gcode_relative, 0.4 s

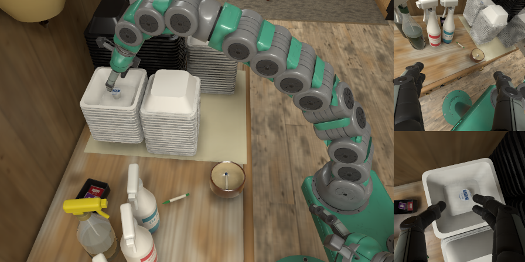R 750 -512 272, 38 -24 -89, -41 -91 7, 50, tips 0 -34 146, 12 33 147, -12 33 147. L 381 73 338, 43 -58 -69, -64 -73 22, 126, tips 0 75 145, 12 -74 147, -12 -74 147. Camera 591 265 911, -8 -64 -76, -99 12 0

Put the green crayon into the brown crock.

T1 G91 G1 X0.0 Y0.0 Z0.0 A0.0 B0.0 C0.0 S63.9
T1 M100 (thumb) 0.0 -11.8 2.5
T1 M100 (index) 0.0 12.6 2.6
T1 M100 (middle) 0.0 12.4 2.6
